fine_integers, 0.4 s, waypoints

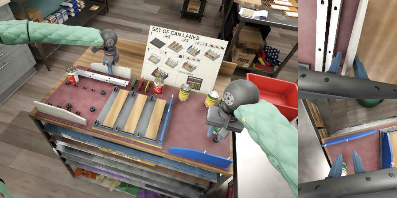R 619 -361 195, 0 0 -100, -23 97 0, 26. L 845 269 39, -1 0 -100, 97 23 -1, 30. Camera 190 -282 756, 60 27 -75, 48 -87 7
61920,-36150,19514,3626,-31161,39,2575,84503,26867,3873,-19462,-24611,52,3020

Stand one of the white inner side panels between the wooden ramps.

61888,-36176,19520,3620,-31154,51,2575,84543,26875,3875,-19509,-24671,28,20
